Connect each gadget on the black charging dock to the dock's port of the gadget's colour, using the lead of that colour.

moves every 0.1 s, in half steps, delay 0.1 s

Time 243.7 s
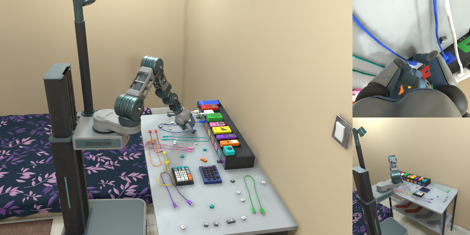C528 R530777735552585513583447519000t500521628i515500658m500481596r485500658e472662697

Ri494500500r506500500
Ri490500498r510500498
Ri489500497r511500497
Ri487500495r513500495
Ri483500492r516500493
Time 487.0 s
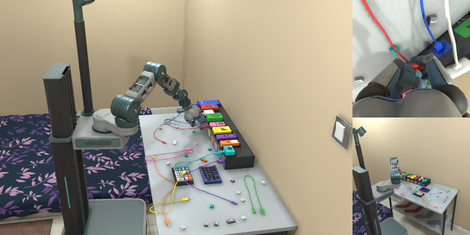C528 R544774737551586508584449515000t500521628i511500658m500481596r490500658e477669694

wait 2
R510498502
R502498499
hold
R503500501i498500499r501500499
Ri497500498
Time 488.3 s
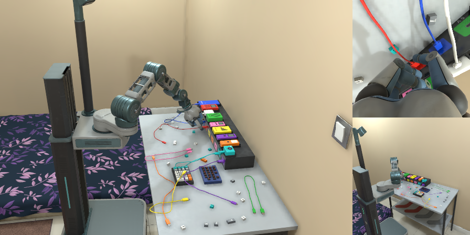C528 R544773737552585509584447515000t500521628i520500658m500481596r481500658e476669693

Ri501500500r499500500
Ri498500500r501500500
hold
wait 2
R494476496
R491454489e480474474
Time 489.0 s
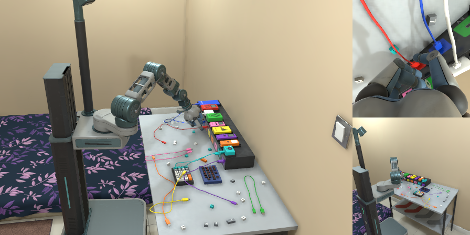C528 R543772737552585509584448515000t500521628i520500658m500481596r480500658e475667693

R498448466
R510456439
R523462419
R531466407
R534468401
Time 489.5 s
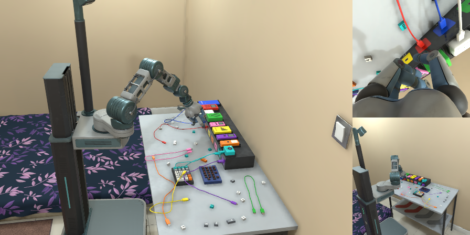C528 R546760721552585509584447515000t500521628i520500658m500481596r480500658e473658679

R534470401
R533470402
R533470402
R533470402e493490435
R533468402e494490437
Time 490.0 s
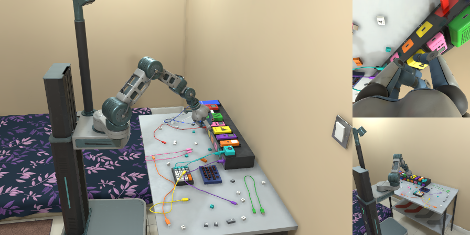C528 R555752695552585509584448515000t500521628i520500658m500481596r480500658e472652661

R533468402e495490441
R533470404
R533470402
R533470402
R534474401500502500500
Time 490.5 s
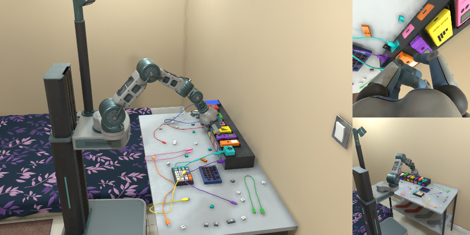C528 R564744668552585509584448515000t500521628i520500658m500481596r480500658e471650646

R534478401501504497500
R534484401500512496500
R532490400501520493500
R532496400501522493500
R534500399499524494500e508520470
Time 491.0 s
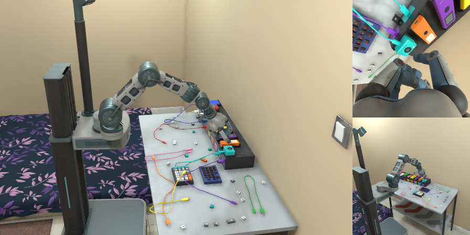C528 R573740642556583503583444504000t500521628i520500658m500481596r480500658e473651635

R534502399499524494500
R533502402499524492500
R534500399499524492500
R534500401499524492500
R533500402499524492500
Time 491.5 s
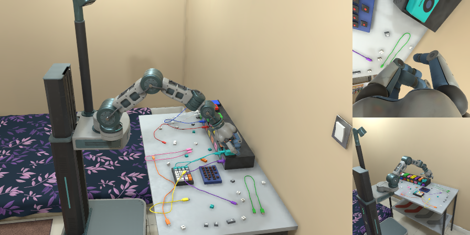C528 R582740614560579490578439487000t500521628i520500658m500481596r480500658e478657628

R533500402499524492500
R534500401499524492500
R534502401497522493500e527540472
R533502402497522493500
R532502400497524493500
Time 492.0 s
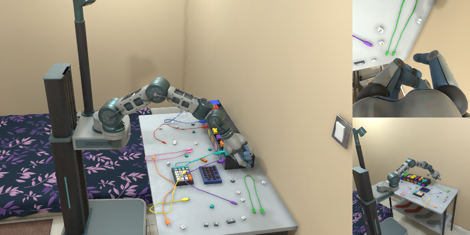C528 R591741587561575476570434472000t500521628i520500658m500481596r480500658e486666620

R534516406496526491500
R533536413494528492500
R526560427494528492500
R521580444494526492500
R518590461495524494500
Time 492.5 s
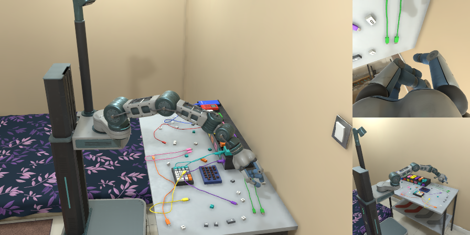C528 R598752565558570459557429459000t500521628i520500658m500481596r480500658e498682618

R514588472495522494500
R509572485496516495500
R505550491497512497500
R503524497
hold
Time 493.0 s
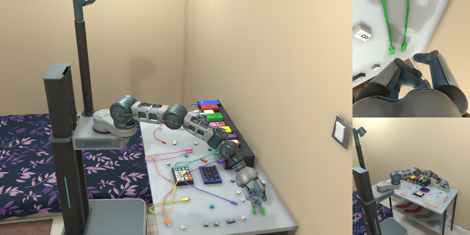C528 R600768560554567449549426453000t500521628i520500658m500481596r480500658e505697621

hold
hold
R501502502
hold
hold
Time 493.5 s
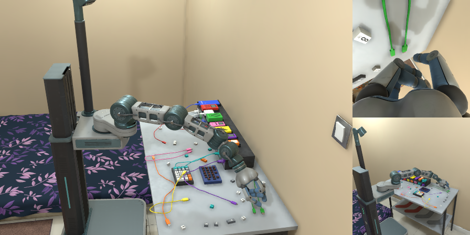C528 R600768560554567449549426454000t500521628i520500658m500481596r480500658e505697621

hold
Ri504500500r496500500
hold
hold
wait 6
R505520502499502498500
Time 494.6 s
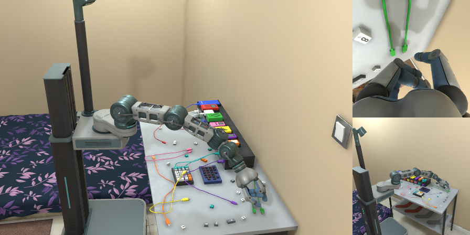C528 R600768560554567449549426454000t500521628i524500658m500481596r476500658e505697621

R508538503
R509542505
R505530502
R503524501
R503520501
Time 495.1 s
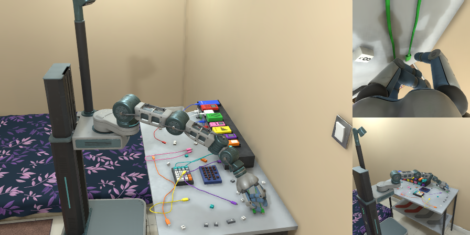C528 R602777561554567448548426453000t500521628i524500658m500481596r476500658e507707623

hold
R499502498
R500500500
hold
Ri492500500r508500500
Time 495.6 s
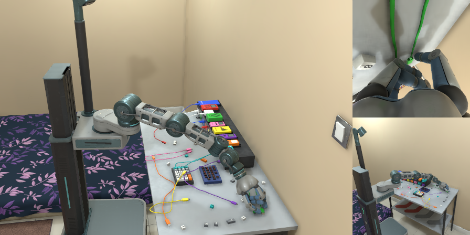C528 R602779561554567448548425453000t500521628i524500658m500481596r476500658e507708623

hold
hold
Ri495500499r505500499
Ri494500498r507500498
Ri492500497r509500497
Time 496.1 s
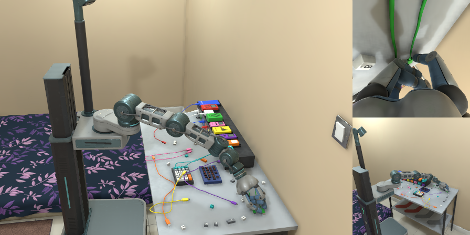C528 R602779561554567448548425453000t500521628i518500658m500481596r482500658e507708623

Ri491500496r510500496
Ri490500495r510500496
Ri490500495r508500496
Rr506500497
hold
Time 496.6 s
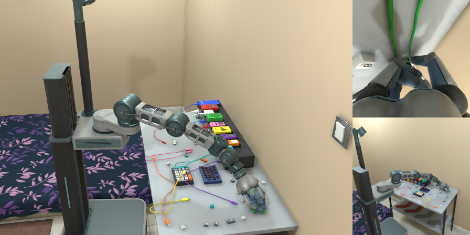C528 R602778561554566448547425454000t500521628i511500655m500481596r489500656e507708623

Ri510500504r491500503
Ri515500506r487500504
Ri520500507r485500504
Ri519500507r494500502
Ri507500502r503500499
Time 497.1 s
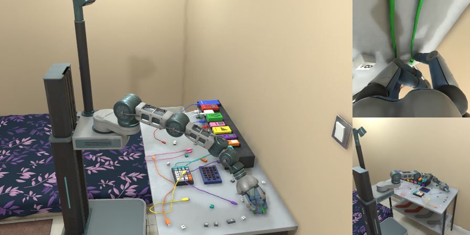C528 R602778561554567448548425453000t500521628i525500661m500481596r476500660e507708623

Ri497500499r507500498
Rr507500498
hold
hold
R499500498i506500499r511500497
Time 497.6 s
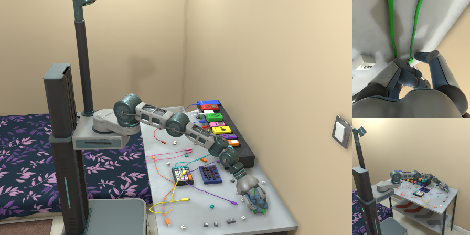C528 R602779561554567449548425453000t500521628i524500660m500481596r484500658e507708623

Ri505500499r518500490
Ri492500498r518500490
Ri483500495r518500489
Rr516500487
Rr516500487
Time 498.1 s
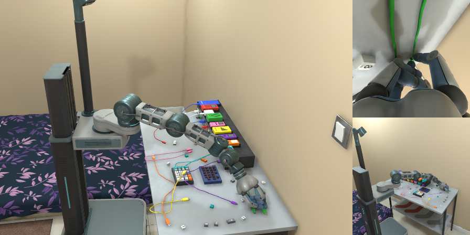C528 R602778561554567448548425453000t500521628i516500657m500481596r503500648e507708623

Rr514500487
Ri494500497r512500489
Rm500495502r511500489
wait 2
R500486500r511500489
R500474500e495484494
R500478500e496488495
Rr511500489
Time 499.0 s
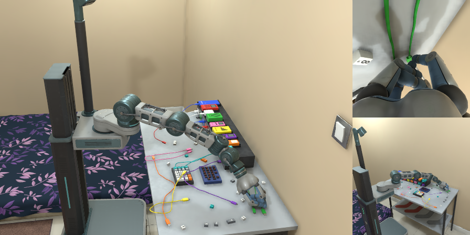C528 R602775561554567448548425454000t500522627i515500657m500481595r504500645e506706623

hold
Rm500495502r512500489
Rr512500489
hold
hold
hold
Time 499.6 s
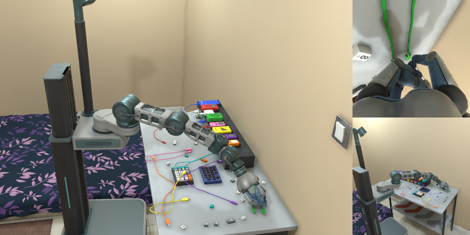C528 R602775561554567448548425453000t500522627i515500657m500481595r504500645e506706623

hold
hold
R498512501
R498522501
R500518500
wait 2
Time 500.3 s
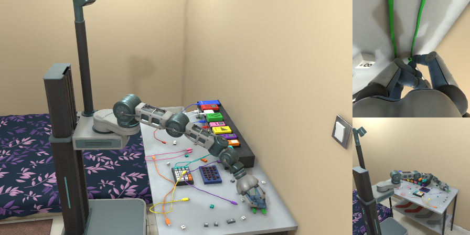C528 R602778561554567448548425453000t500522627i515500657m500481595r504500645e507708623

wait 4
R499498498
hold
R500500500
hold
hold
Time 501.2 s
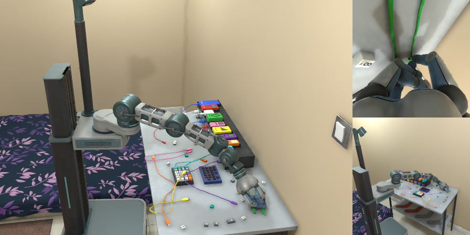C528 R602778561554567448548425453000t500522627i515500657m500481595r504500645e507708623

R500488500
R500478500
R500482500
hold
R500500500
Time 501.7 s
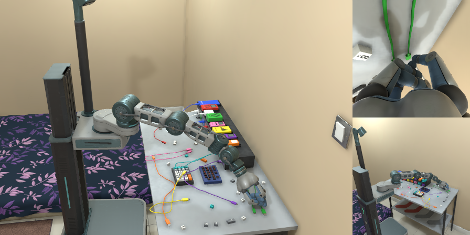C528 R602775561554567448548425453000t500522627i515500657m500481595r504500645e506705623

hold
Ri509500501r493500507
Rr484500509
hold
Ri504500500r487500505
Rr487500505
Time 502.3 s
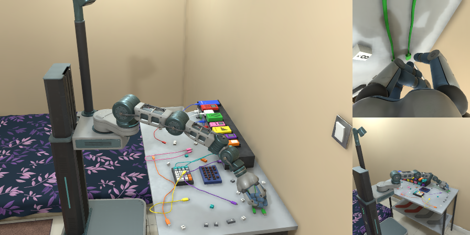C528 R602775561554567448548425453000t500521628i523500658m500481595r491500653e506705623

Rr486500504
hold
hold
hold
hold
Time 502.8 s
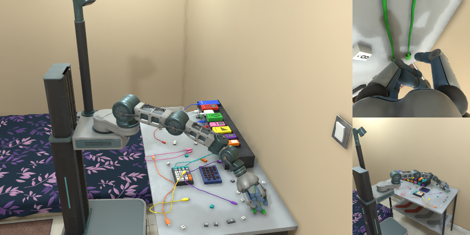C528 R602775561554567448548425453000t500521628i524500658m500481595r476500657e506705623

Ri502500500r497500500
hold
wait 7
R505502491498494501500
R509504485497486499500
R507510486497488499500
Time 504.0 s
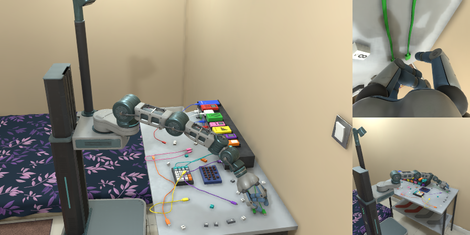C528 R603776559556566450550425456000t500521628i526500658m500481595r474500657e506707621

R505512491499492498500
R503518501
R500516500
hold
hold
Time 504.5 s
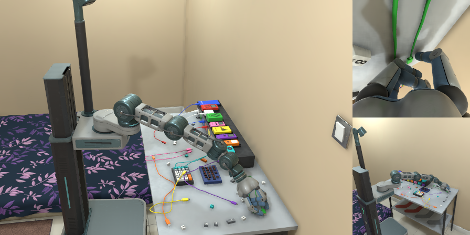C528 R603779558558566452551425458000t500521628i526500658m500481595r474500657e505711621

R500500500
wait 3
R500500500
hold
hold
Ri492500500r508500500
hold
Ri491500500
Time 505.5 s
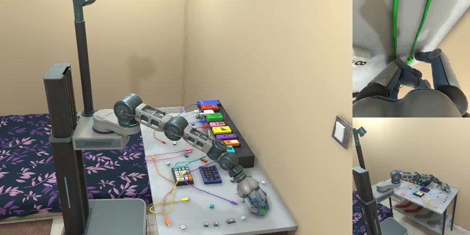C528 R604779558558566452551425458000t500521628i522500658m500481595r478500658e506712621

Ri490500500r504500500
Ri490500499r504500500
Ri490500498r505500499
Ri494500497r507500498
Ri500500498r508500497
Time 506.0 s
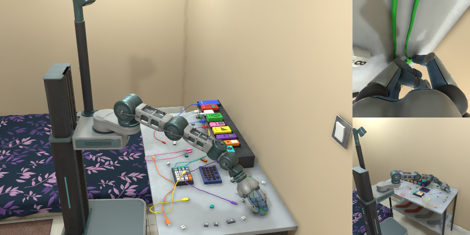C528 R604779558558566452551424459000t500521628i514500658m500481595r481500659e506712621

Ri508500500r509500496
Ri508500500r510500495
Ri508500500r507500495
hold
Ri495500499r489500504
